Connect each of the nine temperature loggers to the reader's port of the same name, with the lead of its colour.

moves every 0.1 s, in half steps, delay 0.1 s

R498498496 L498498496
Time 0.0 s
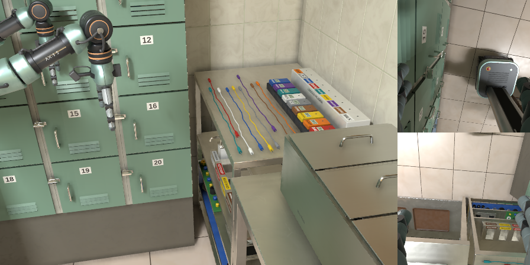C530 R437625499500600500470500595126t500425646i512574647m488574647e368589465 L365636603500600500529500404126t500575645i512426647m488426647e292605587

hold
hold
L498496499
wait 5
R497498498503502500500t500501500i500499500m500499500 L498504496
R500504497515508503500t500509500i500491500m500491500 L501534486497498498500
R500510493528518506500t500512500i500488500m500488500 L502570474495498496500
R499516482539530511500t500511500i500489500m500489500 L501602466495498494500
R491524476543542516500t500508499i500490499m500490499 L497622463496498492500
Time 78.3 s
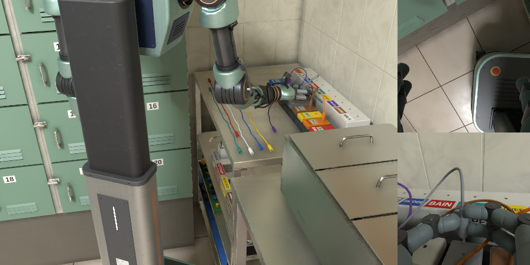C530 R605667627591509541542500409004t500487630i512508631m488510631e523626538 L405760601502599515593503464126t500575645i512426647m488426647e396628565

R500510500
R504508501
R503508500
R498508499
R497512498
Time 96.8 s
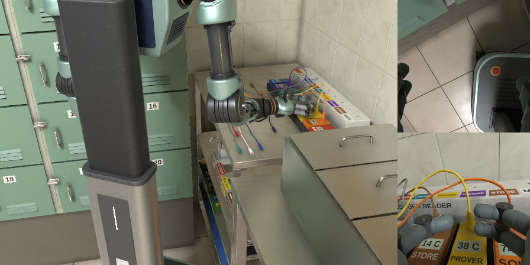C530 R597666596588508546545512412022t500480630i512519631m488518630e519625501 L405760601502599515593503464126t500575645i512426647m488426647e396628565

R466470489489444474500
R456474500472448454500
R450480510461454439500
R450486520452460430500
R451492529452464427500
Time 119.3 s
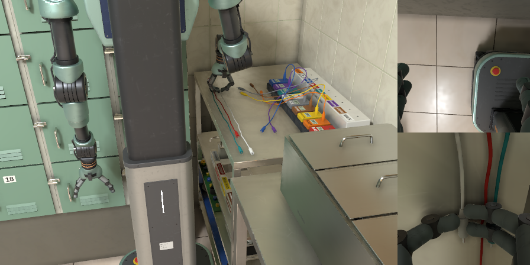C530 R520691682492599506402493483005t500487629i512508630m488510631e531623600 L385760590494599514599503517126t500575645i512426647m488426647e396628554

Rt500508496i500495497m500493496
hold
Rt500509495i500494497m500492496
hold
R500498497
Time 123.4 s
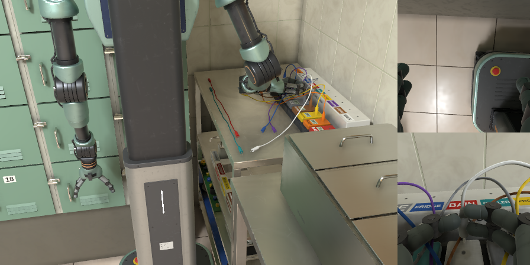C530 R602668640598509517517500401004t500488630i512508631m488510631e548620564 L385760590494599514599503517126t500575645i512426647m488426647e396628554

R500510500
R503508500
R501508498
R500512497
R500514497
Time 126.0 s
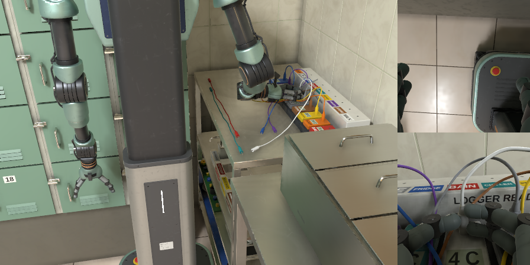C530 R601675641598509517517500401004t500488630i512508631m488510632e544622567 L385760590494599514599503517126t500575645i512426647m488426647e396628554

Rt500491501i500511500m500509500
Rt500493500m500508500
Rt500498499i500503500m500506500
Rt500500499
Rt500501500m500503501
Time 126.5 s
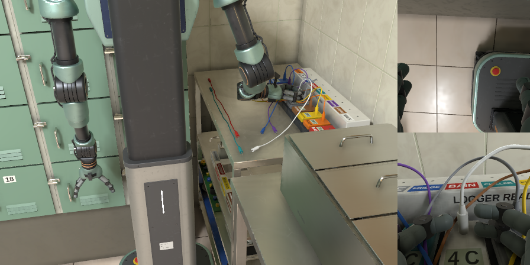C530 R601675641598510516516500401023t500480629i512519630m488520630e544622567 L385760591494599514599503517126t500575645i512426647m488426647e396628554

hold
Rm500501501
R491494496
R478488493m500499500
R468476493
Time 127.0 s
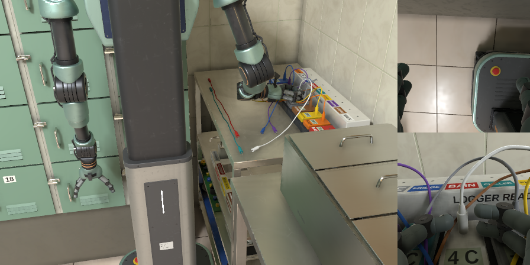C530 R600675640598510516516500401023t500480629i512519630m488521631e544622566 L385760590494599514599503517126t500575645i512426647m488426647e396628554

R463464493504502501500m500497500
R463458493523510517500
R468456493547518534500
R462454491562526548500
R448452489571530555500
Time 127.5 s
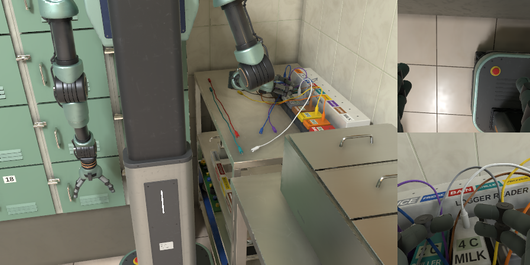C530 R591666638597520512508519402022t500480629i512519630m488519631e545621560 L385760590494599514599503517126t500575645i512426647m488426647e396628554

R436460482571534555500
R429472475570540554500
R425484470568550550500
R426496465566558546500
R433508463560564540500
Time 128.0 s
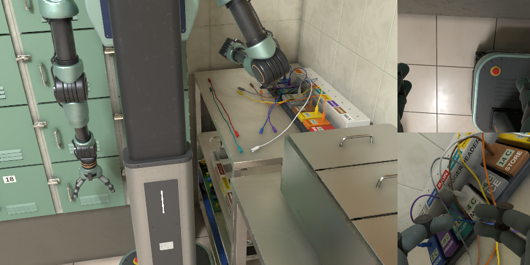C530 R573658633579560508456566439021t500480629i512519630m488519631e554615554 L385760590494599514599503517126t500575645i512426647m488426647e396628554

R437516461555570536500
R439520462552576534500
R443520466549580531500
R447522468544584528500
R448522469542586524500
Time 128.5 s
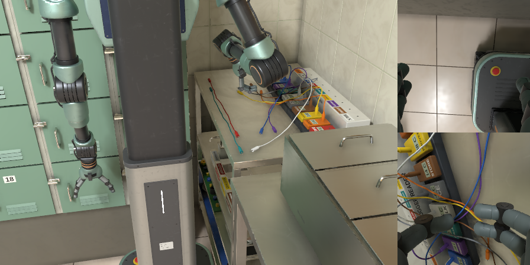C530 R555663623558582500420557518021t500480629i512519630m488519631e552615550 L385760590494599514599503517126t500575645i512426647m488426647e396628554

R450520473537586520500
R450518473536588519500
R452518474533592517500
R455518477531594515500
R457516481528594513500
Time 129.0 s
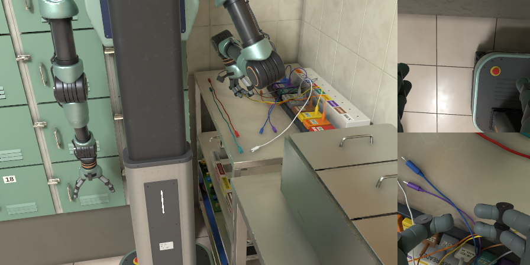C530 R541669615537593491458525587021t500480629i512519630m488519631e548615546 L385760590494599514599503517126t500575645i512426647m488426647e396628554

R461516481525592513500
R465518484523594512500
R467520483522594511500
R470520483519596511500
R472520484517594510500
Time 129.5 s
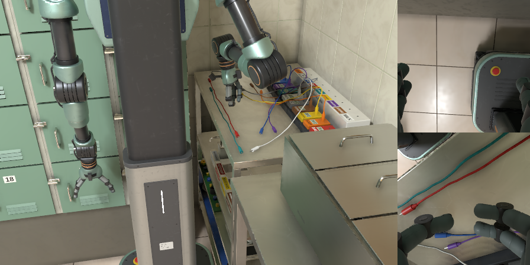C530 R530674611517598490542502591021t500480629i512519630m488519631e550613543 L385760590494599514599503517126t500575645i512426647m488426647e396628554

R477518488513588510500
R480514490510574510500
R489506494506544505500
hold
hold
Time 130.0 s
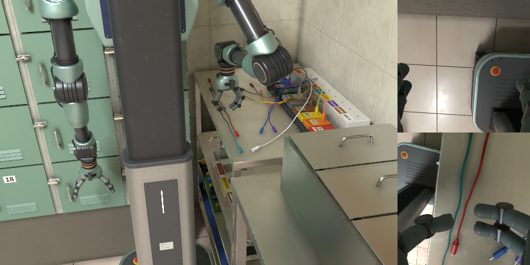C530 R525679608503600494591500542021t500480629i512519630m488519631e552609539 L385760590494599514599503517126t500575645i512426647m488426647e396628554

hold
hold
R498500499
R497500500
hold
hold
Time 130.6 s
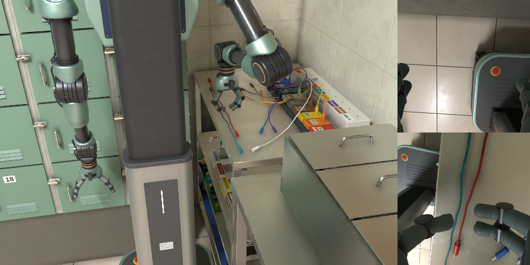C530 R524679608503600494591499542021t500480629i512519630m488519631e552609538 L385760590494599514599503517126t500575645i512426647m488426647e396628554

hold
B499501496
B496503484
B492506466
B488508451
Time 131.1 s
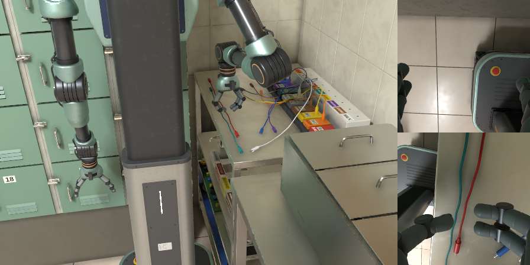C530 R526679605503600494592499539021t500480629i512519630m488519631e551609536 L386760592495599514599503513126t500575645i512426647m488426647e395628555

B486510442
B485511440
B487510447
B490507459
B495504476
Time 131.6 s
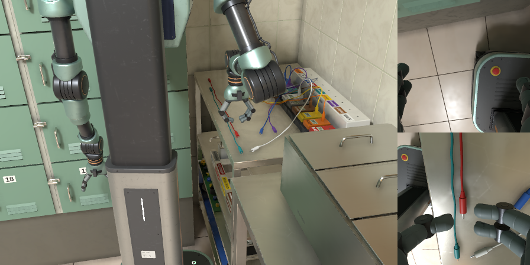C530 R531679581502600494598499519021t500480629i512519630m488519631e542609510 L392760597498599516600503493126t500575645i512426647m488426647e394628560

hold
hold
hold
hold
hold
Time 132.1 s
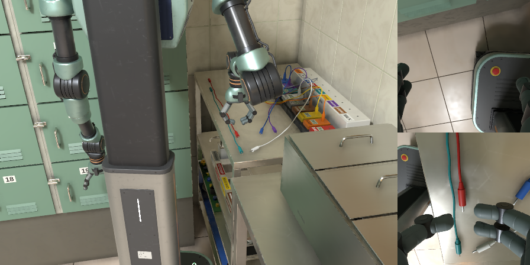C530 R532679580502600494599499517021t500480629i512519630m488519631e540609505 L393760599498599515599503490126t500575645i512426647m488426647e393628561

hold
hold
R500498500
hold
hold
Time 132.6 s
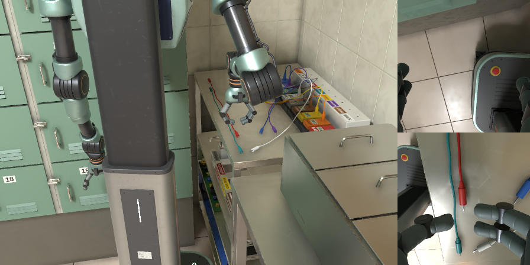C530 R532679579502600494599499516021t500480629i512519630m488519631e540609505 L393760599498599515599503490126t500575645i512426647m488426647e393628561

R500496497
R501494496499498502500
hold
hold
hold
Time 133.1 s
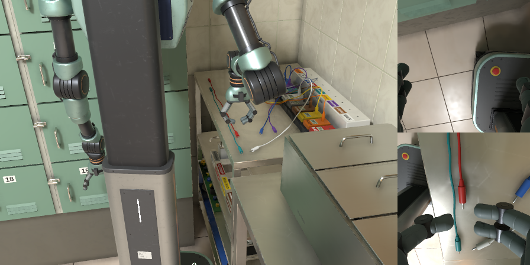C530 R532678579501600493598500517021t500480629i512519630m488519631e542608505 L393760599498599515599503490126t500575645i512426647m488426647e393628561

R494534515
R490564530
R489558524
R497534508
R500522500
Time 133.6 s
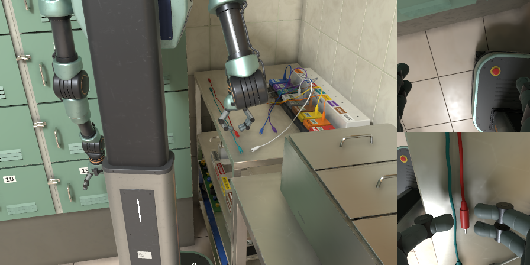C530 R530689583501600493599500517021t500480629i512519630m488519631e532615509 L393760599498599515599503490126t500575645i512426647m488426647e393628561

R501512498
hold
hold
Rt500504500i500496500m500495500
Ri500495500
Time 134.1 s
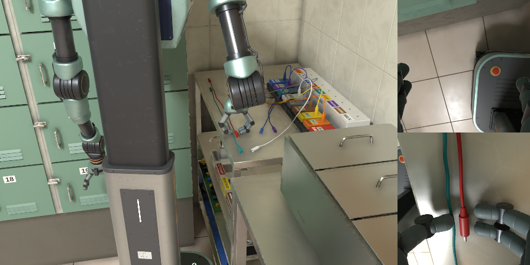C530 R531691583501600493598500517021t500480629i512519630m488518631e530615510 L393760599498599515599503490126t500575645i512426647m488426647e393628561

Rt500504500m500495500
Rt500503500i500495500m500495500
Rt500503500i500495500m500495500
Rt500503500m500495500
Rt500504500i500495500m500495500
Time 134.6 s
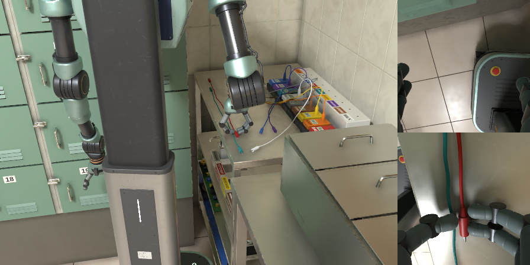C530 R531691583501600493598500517008t500486630i512512630m488511631e530615510 L393760599498599515599503490126t500575645i512426647m488426647e393628561

Rt500504500i500495500m500494500
Rt500499499i500495500m500500499
Rt500501499i500499500m500498498
Rt500505497i500497498m500495497
Rt500509496i500495497m500492497
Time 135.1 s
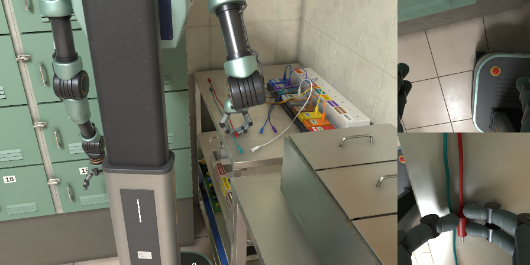C530 R531691583501600493598500517005t500486630i512508631m488509631e530615510 L393760599498599515599503490126t500575645i512426647m488426647e393628561

Rt500511494i500493496m500490495
hold
R500502500
hold
hold
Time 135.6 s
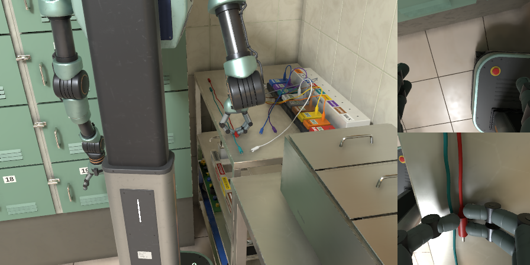C530 R530691583501600493598500517004t500487630i512508631m488509632e530615510 L393760599498599515599503490126t500575645i512426647m488426647e393628561

hold
hold
hold
hold
hold
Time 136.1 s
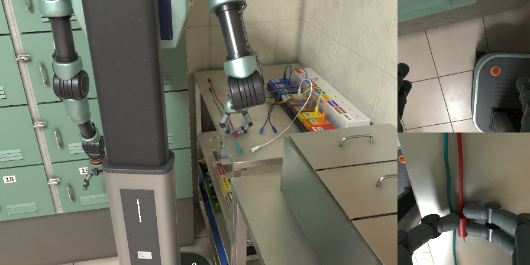C530 R531691583501600493598500517004t500487630i512508631m488509632e530616510 L393760599498599515599503490126t500575645i512426647m488426647e393628561

R501494498
R501486498
R499478502
R499474504503500500500
R503478502517506500500
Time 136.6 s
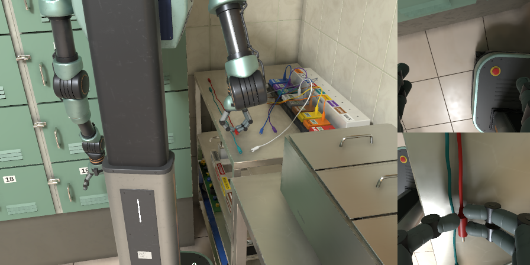C530 R531687584501600494599500517004t500487630i512508631m488509632e532615509 L393760599498599515599503490126t500575645i512426647m488426647e393628561

R507486500533512502500
R504486505544516508500
R498486513548518516500
R493484520549518521500
R491482523549518524500
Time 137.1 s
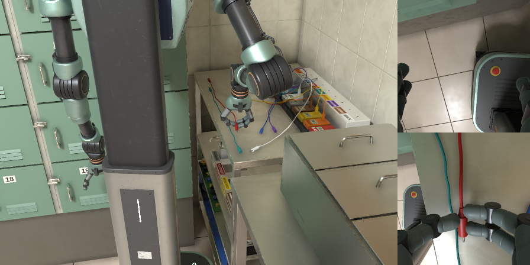C530 R531684587495596528600504505004t500487630i512508631m488509632e544602498 L393760599498599515599503490126t500575645i512426647m488426647e393628561

R493480527549516524500
R497478528550516527500
R503472527550518527500
R509466524553520526500
R519458521555522523500
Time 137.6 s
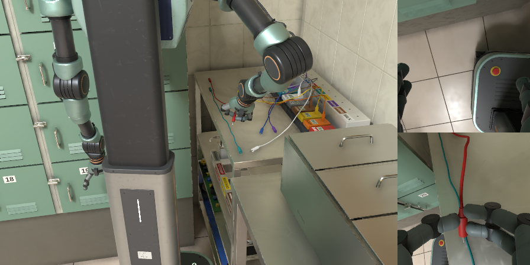C530 R530677595482570569596529496004t500487630i512508631m488509632e553589493 L393760599498599515599503490126t500575645i512426647m488426647e393628561

R530452517556526522500
R534448508556526519500
R541446498554530515500
R553446489552534511500
R563446479550540507500
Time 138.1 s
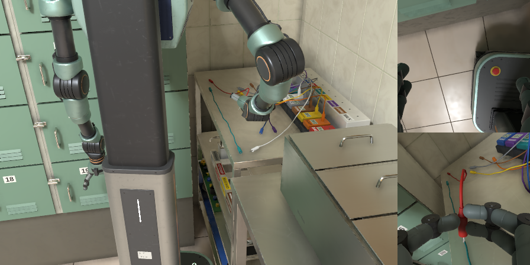C530 R542662597498521598586550492004t500487630i512508631m488509632e546589489 L393760599498599515599503490126t500575645i512426647m488426647e393628561

R574448470544546508500
R585452463540550507500
R592462459528554506500
R601472458520558507500
R609480456511560508500
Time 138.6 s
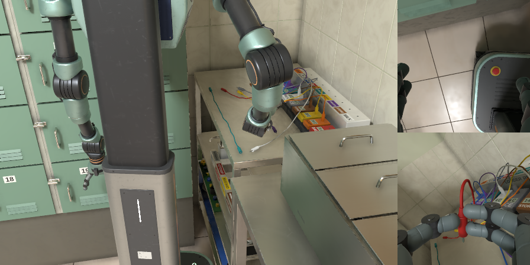C530 R564650588538493592576559473004t500487630i512508631m488509632e541590488 L393760599498599515599503490126t500575645i512426647m488426647e393628561

R611488458501560508500
R611494458492562504500
R611496458484562498500
R607500462473564493500
R601510468460562490500
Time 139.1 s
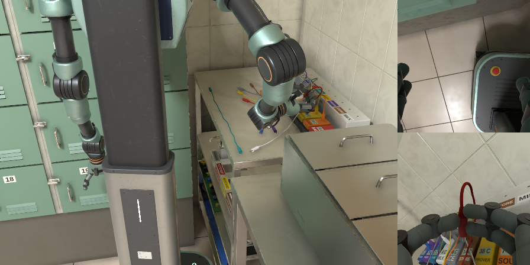C530 R595648575581497558549557434004t500487630i512508631m488509632e549589490 L393760599498599515599503490126t500575645i512426647m488426647e393628561

R584532477446558490500
R568554485436554492500
R542560494435548497500
R520554500444538501500
R506544502467522501500
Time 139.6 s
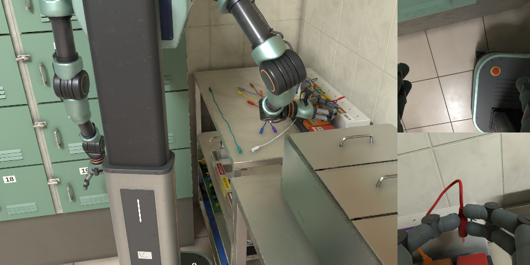C530 R614661568599507511510509401004t500487630i512508631m488509632e553600503 L393760599498599515599503490126t500575645i512426647m488426647e393628561

R502534501
R500518500
hold
hold
hold
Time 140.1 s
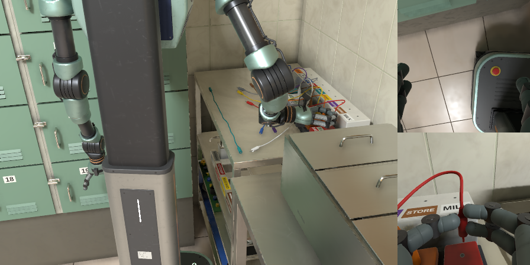C530 R615667568600508504504500400004t500487630i512508631m488509632e548608509 L393760599498599515599503490126t500575645i512426647m488426647e393628561

hold
R497498500
R497498500
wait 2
R489506502498500503500
R480514503498500506500
R487514500499500504500
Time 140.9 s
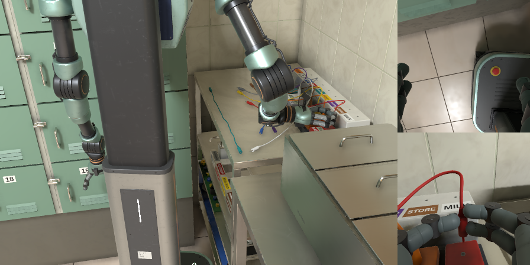C530 R614667569599509504504500400004t500487630i512508631m488509632e547608509 L393760599498599515599503490126t500575645i512426647m488426647e393628561

R500510500
R503508500
R500508500
R498510499
R497512500
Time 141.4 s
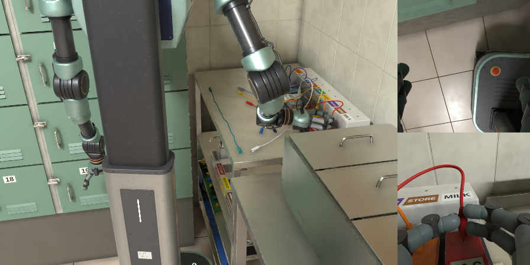C530 R613671569599511504504500400004t500487630i512508631m488509632e545610510 L393760599498599515599503490126t500575645i512426647m488426647e393628561

hold
R498506499
hold
hold
hold
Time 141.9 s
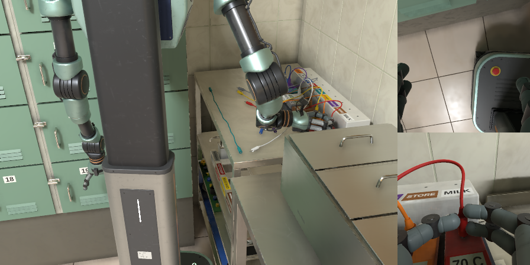C530 R613672569599511504504499400004t500487630i512508631m488509632e544611511 L393760599498599515599503490126t500575645i512426647m488426647e393628561

hold
R498510499t500512492i500492494m500488493
R496522499t500517489i500488492m500485491
R494528498t500517488m500484490
R494532498i500487492
R494526498t500517487
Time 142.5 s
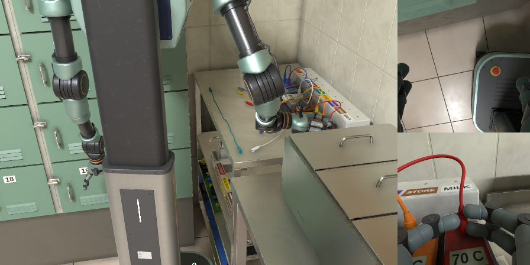C530 R612675569599510504504500400004t500487631i512508631m488510632e543613512 L393760599498599515599503490126t500575645i512426647m488426647e393628561

R494524498
R497510498
R500498497
R501494498
R500492500
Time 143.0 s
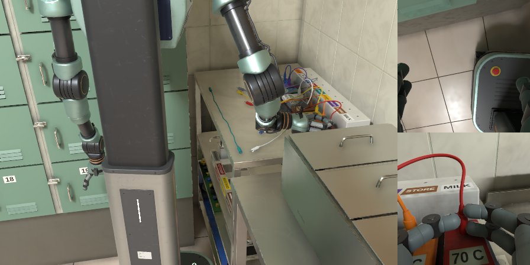C530 R613675569599511504504500400004t500488631i512508631m488510632e543612512 L393760599498599515599503490126t500575645i512426647m488426647e393628561

R498492499t500516488i500488492m500485491
Rt500517487i500487491m500484490
hold
hold
hold
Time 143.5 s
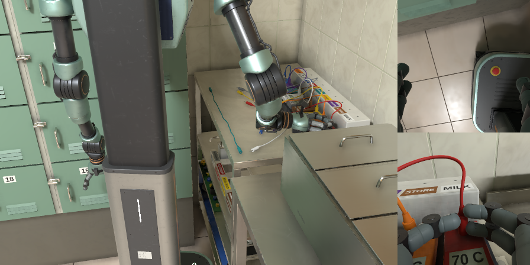C530 R613674569599511504504499400004t500488631i512508631m488509632e543612511 L393760599498599515599503490126t500575645i512426647m488426647e393628561

R497498500t500516488i500488492m500485491
R496500499t500507496i500494497m500493497
Rt500499500i500501500m500500501
R498498499t500498500i500502500m500502500
Rt500497500i500503500m500503500
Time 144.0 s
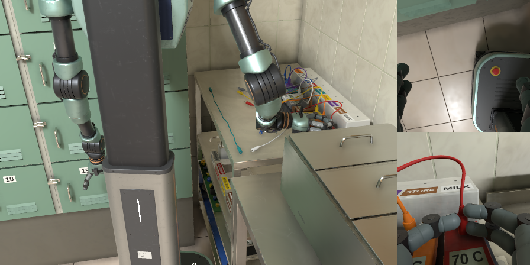C530 R613674569599511504504500400005t500487631i512508631m488509633e543612511 L393760599498599515599503490126t500575645i512426647m488426647e393628561

Rt500496500i500504500m500505500
Rt500492499i500510500m500509499
Rt500495499
Rm500505499
Ri500502499m500502499
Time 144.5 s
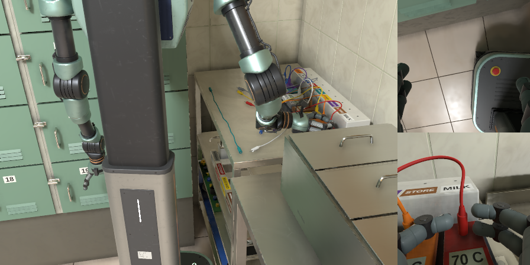C530 R613674569599511504504500400021t500480630i512517631m488518632e543612511 L393760599498599515599503490126t500575645i512426647m488426647e393628561

Rm500500499
R498500499
Rt500501500
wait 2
R486494499
R474486498
R465474497
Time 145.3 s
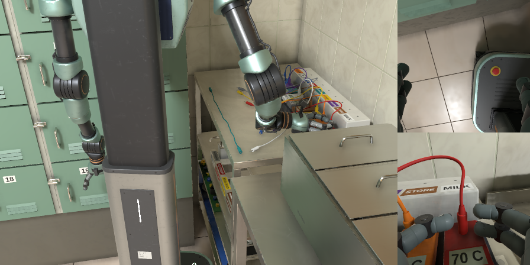C530 R612674569599511504504500400021t500480630i512518630m488519631e543612511 L393760599498599515599503490126t500575645i512426647m488426647e393628561

R460464498500498500500
R454454498500482503500
R449446502502464504500
R442446514501452508500
R435454531500446513500
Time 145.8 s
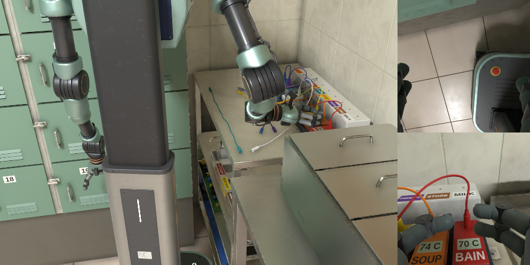C530 R600664569598514517517500401021t500481630i512518630m488519631e540604499 L393760599498599515599503490126t500575645i512426647m488426647e393628561

R430468551500444513500
R433480567497444510500
R432490582492440507500
R431500591489438502500
R434510593485438497500
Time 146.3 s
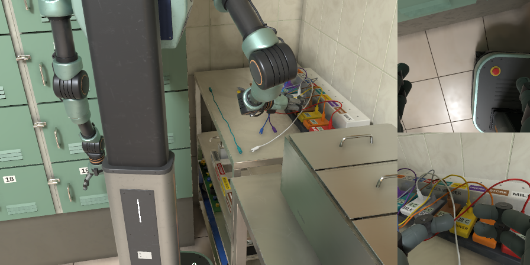C530 R581656585574524563564502424021t500481630i512518630m488519631e544590489 L393760599498599515599503490126t500575645i512426647m488426647e393628561

R434518596482438491500
R436522600479436485500
R439524599480434480500
R440524602479430472500
R440522602481428466500
